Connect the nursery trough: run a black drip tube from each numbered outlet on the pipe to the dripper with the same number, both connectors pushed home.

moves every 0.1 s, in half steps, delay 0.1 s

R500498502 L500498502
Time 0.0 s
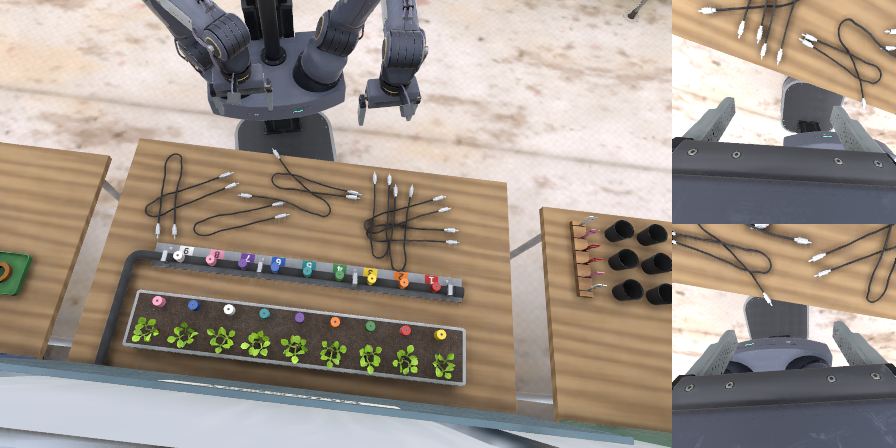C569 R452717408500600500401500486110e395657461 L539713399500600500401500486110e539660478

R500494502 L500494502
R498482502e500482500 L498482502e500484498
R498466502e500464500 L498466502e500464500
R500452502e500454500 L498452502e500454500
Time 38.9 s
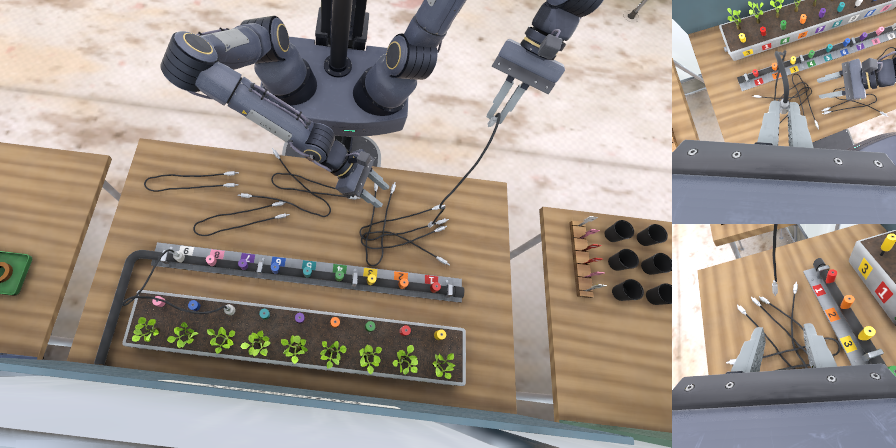C569 R540738359573561471463500407044e432667400 L582662366470582451415499552009e584636468

hold
hold
hold
hold
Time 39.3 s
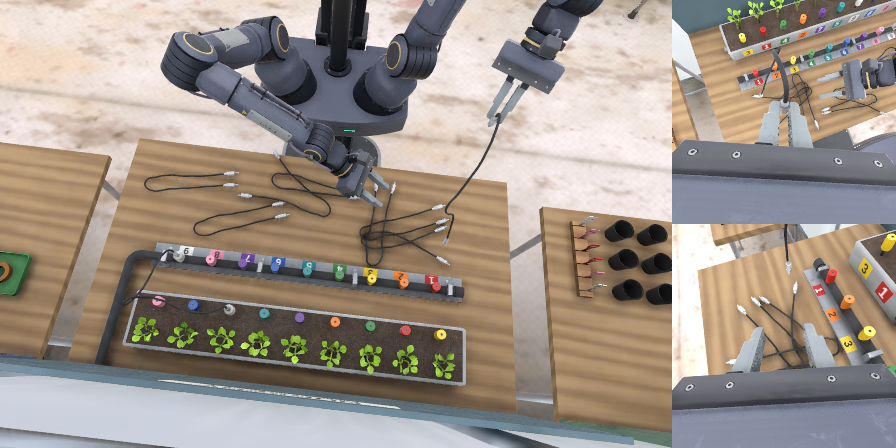C569 R540738359573561471463500407044e432667400 L582662366470582451415499552009e584636468

hold
hold
hold
hold
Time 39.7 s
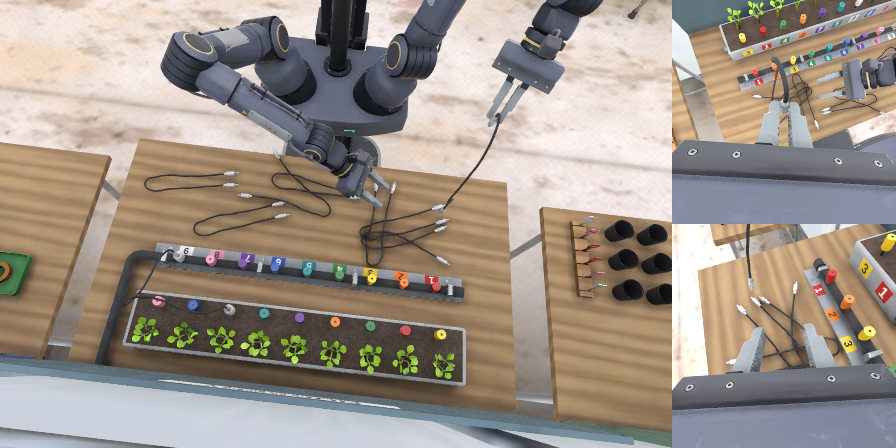C569 R540738359573561471463500407044e432667400 L582662366470582451415499552009e584636468

hold
hold
hold
hold
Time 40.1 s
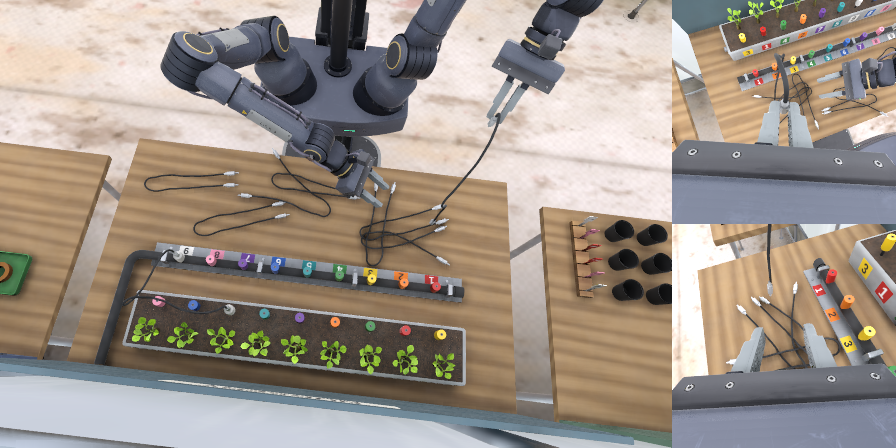C569 R540738359573561471463500407044e432667400 L582662366470582451415499552009e584636468

hold
hold
hold
hold
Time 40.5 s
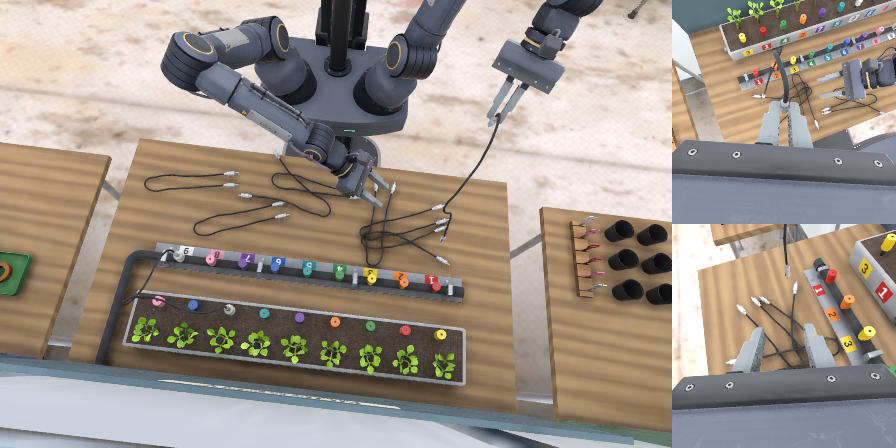C569 R540738359573561471463500407044e432667400 L582662366470582451415499552009e584636468

hold
hold
hold
hold
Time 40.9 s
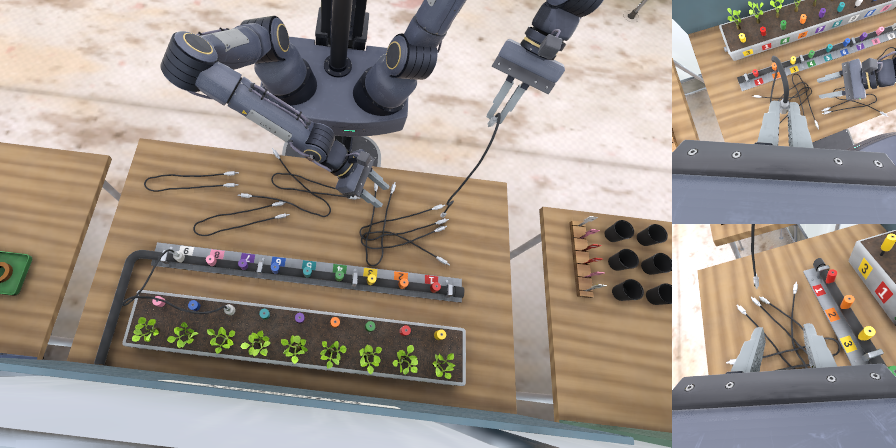C569 R540738359573561471463500407044e432667400 L582662366470582451415499552009e584636468

hold
hold
hold
hold
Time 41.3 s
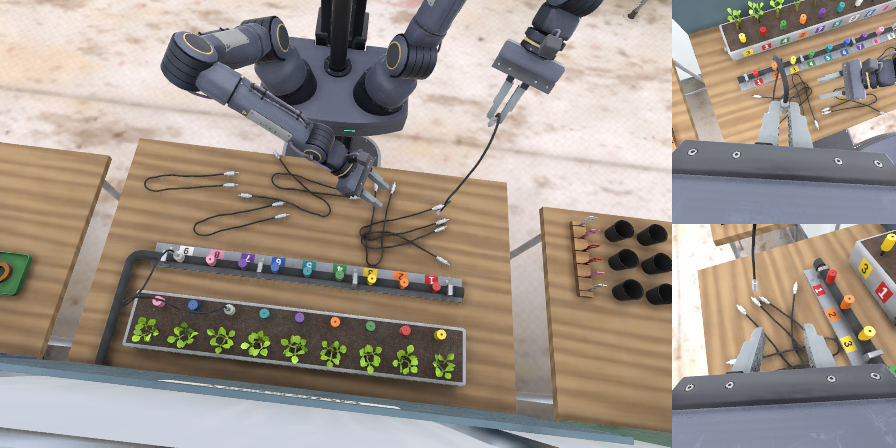C569 R540738359573561471463500407044e432667400 L582662366470582451415499552009e584636468

hold
hold
hold
hold
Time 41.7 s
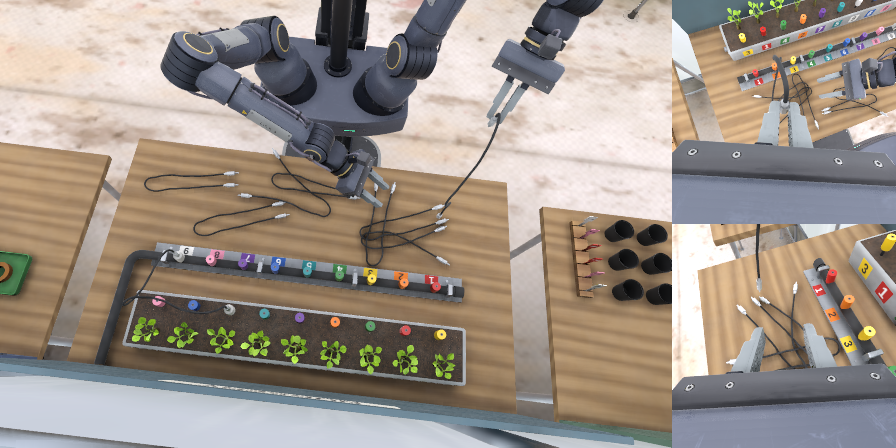C569 R540738359573561471463500407044e432667400 L582662366470582451415499552009e584636468

hold
hold
hold
hold
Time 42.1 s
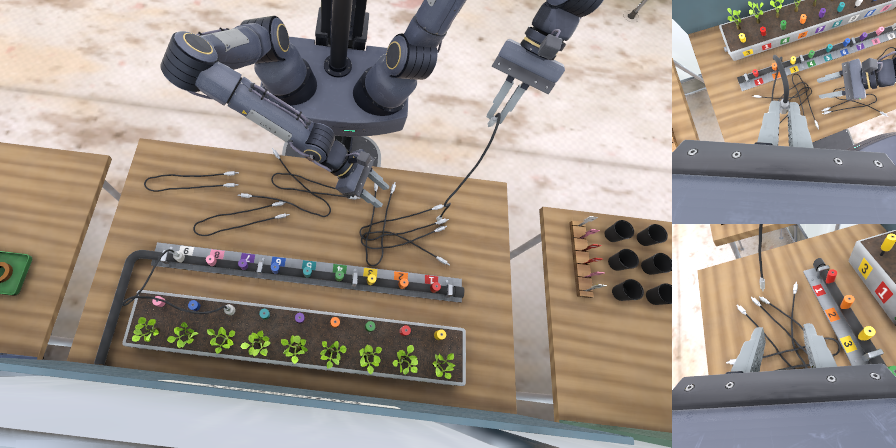C569 R540738359573561471463500407044e432667400 L582662366470582451415499552009e584636468

hold
hold
hold
hold
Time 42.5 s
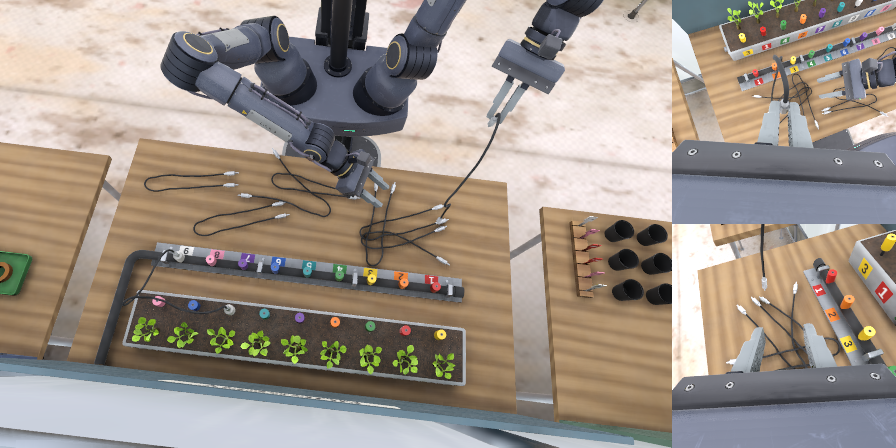C569 R540738359573561471463500407044e432667400 L582662366470582451415499552009e584636468

hold
hold
hold
hold
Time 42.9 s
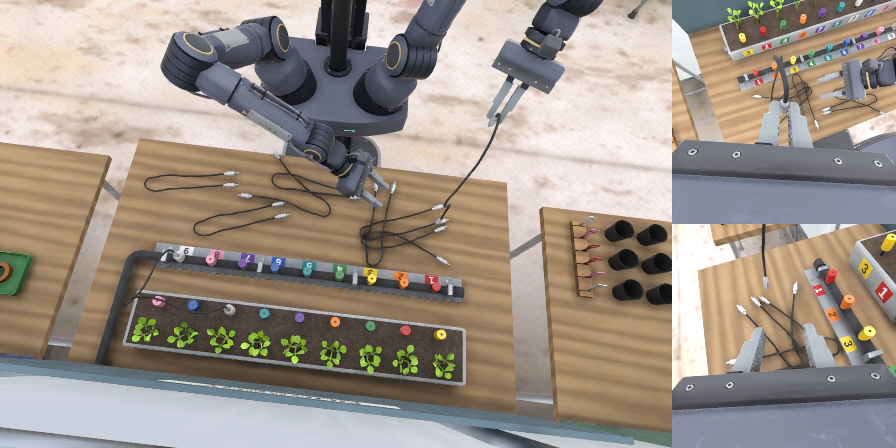C569 R540738359573561471463500407044e432667400 L582662366470582451415499552009e584636468

hold
hold
hold
hold
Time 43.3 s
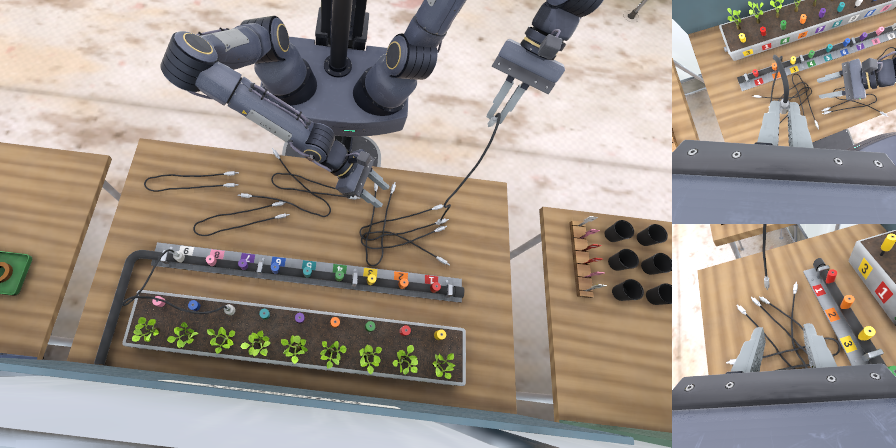C569 R540738359573561471463500407044e432667400 L582662366470582451415499552009e584636468

hold
R502502502
R518514500500498500500
R538530497
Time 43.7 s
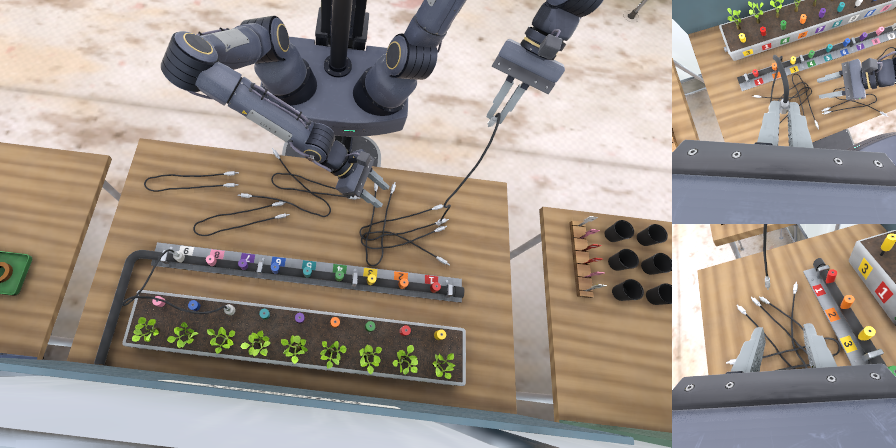C569 R541739359573561471463500407044e432667400 L582662366470582451415499552009e584636468

R564546494500496498500
R580556493498494496500
R585558490497494494500
R587556490497492494500
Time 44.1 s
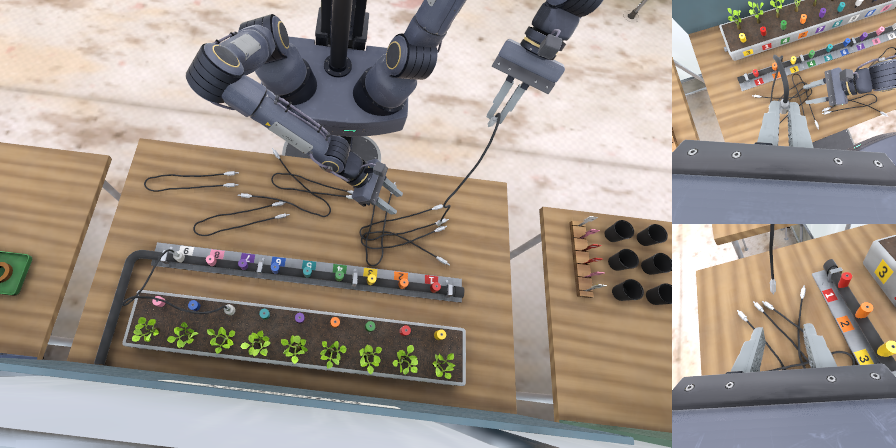C569 R553748357575560473466500406044e448669394 L582662366470582451415499552009e584636468

R591552487497492494500
R591546483497494494500
R581532484497496494500
R569522486500498496478
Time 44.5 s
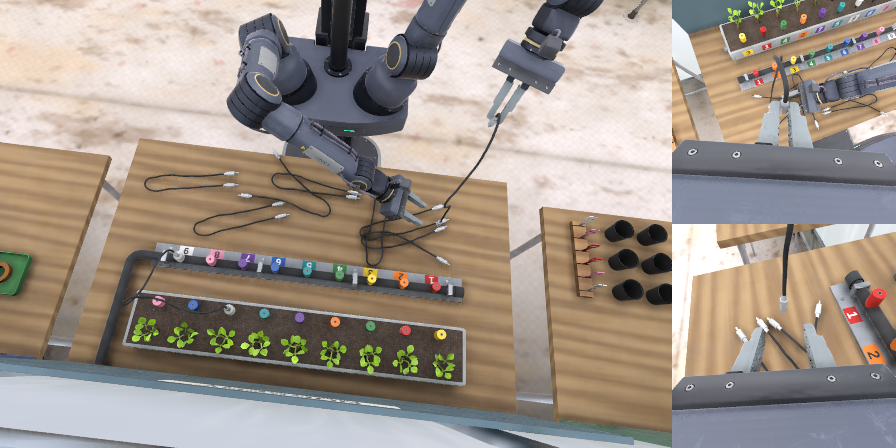C569 R573760354579557477472500404044e465682386 L582662366470582451415499552009e584636468

R549510488
R529504490
R514498496
hold
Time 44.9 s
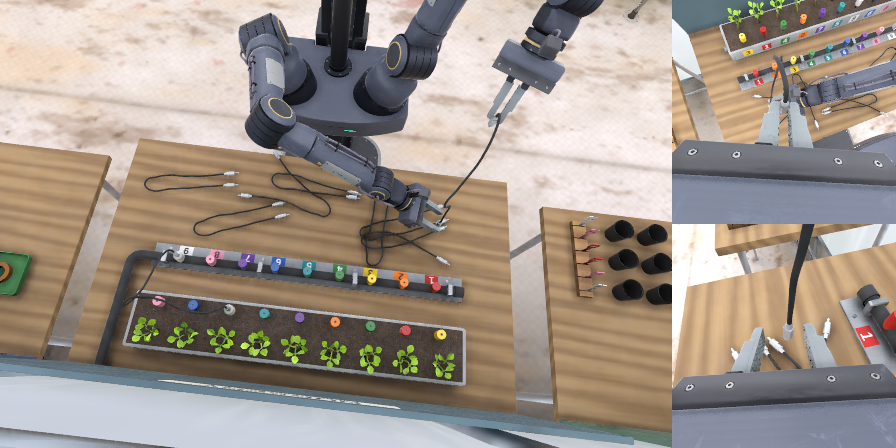C569 R585764351580556478473500404043e471693383 L582662366470582451415499552009e584636468

hold
R498496502500500500478
R498498502
hold
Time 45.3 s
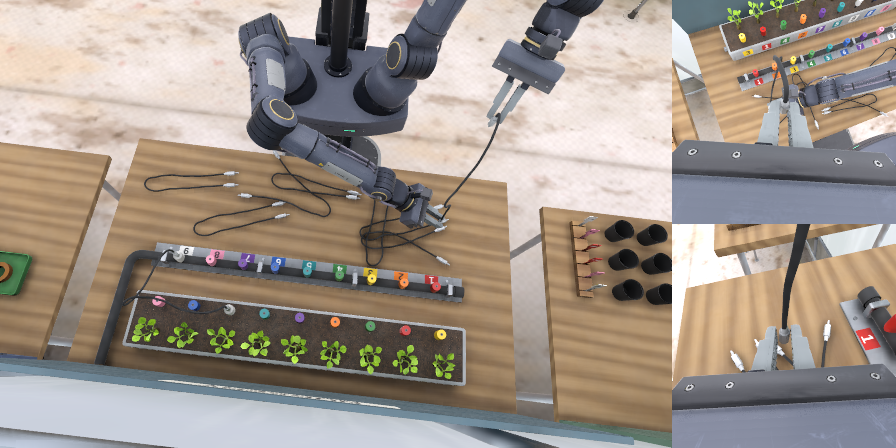C569 R585764351580556478473500404012e471694383 L582662366470582451415499552009e584636468

hold
hold
hold
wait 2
R497494472504504500500 L490514487498494500500
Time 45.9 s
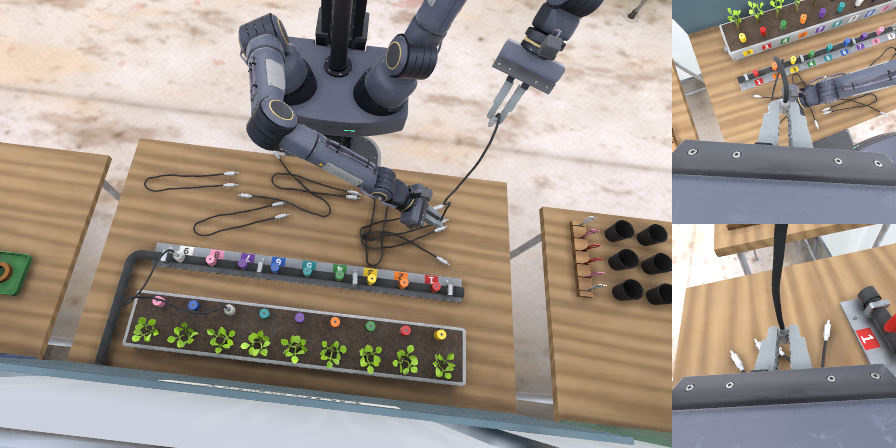C569 R585764351580556478473500404011e471694383 L582662366470582451415499552009e584636468

R492488434510508497500e465594478 L484532468498488500500
R486482397514520498500e484578486 L476552447498480498500
R485478377514534500500e524528499 L470564435496474498500
R490480380507552507500e566458516 L472568435494470501500
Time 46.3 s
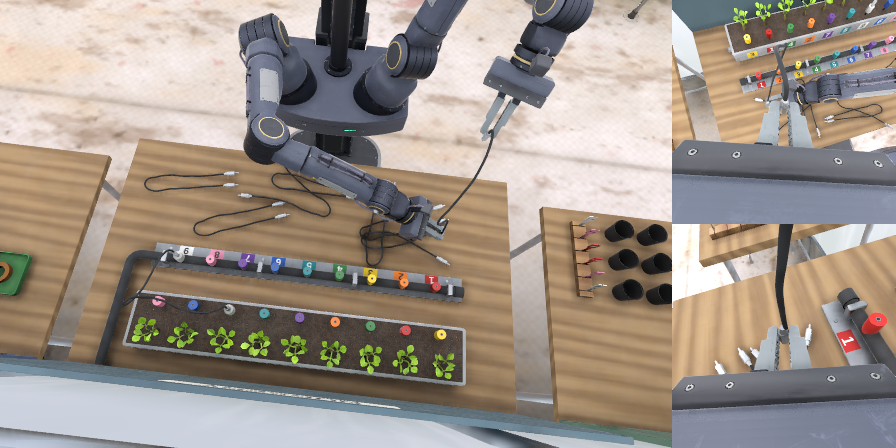C569 R584762337578557475465507406011e467707380 L580669359474582448410500544009e585636466

R491486390499564512500e603422532 L472566437492468503500
R493488408491562511500 L473558443492474503500
R493498428489554509500 L476550450494482501500
R495512454491536507500 L482536464496490500500
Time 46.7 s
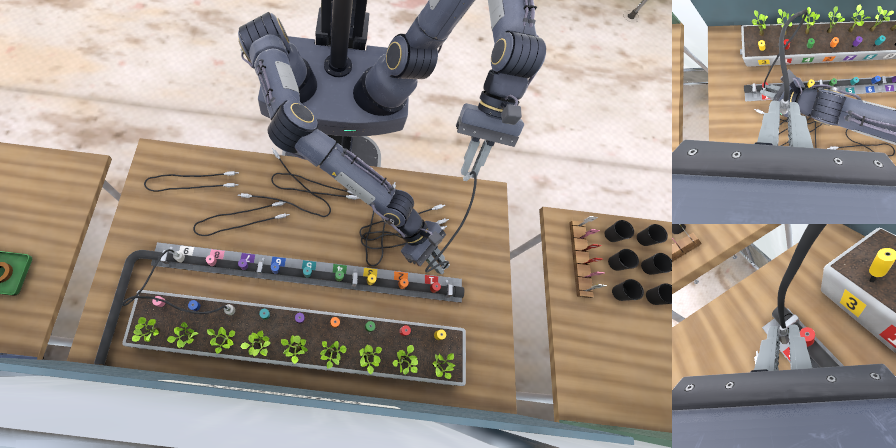C569 R582760314559562448431505428011e486697385 L574684345485579441403500524009e587635458

R497518474495520505500 L485524478
R499514490 L491510491
R500502500498502500500 L496502498
hold
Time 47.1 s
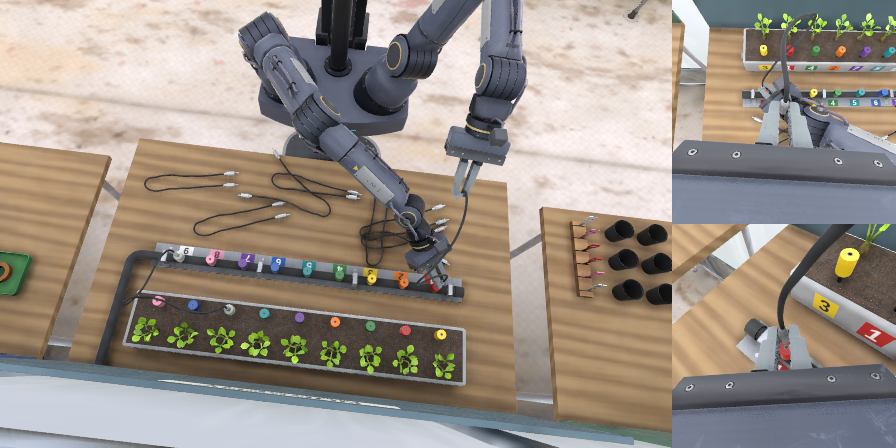C569 R581764306546562436419500442011e497699389 L571690339487578439402500520009e588636452

hold
R498498502
hold
hold
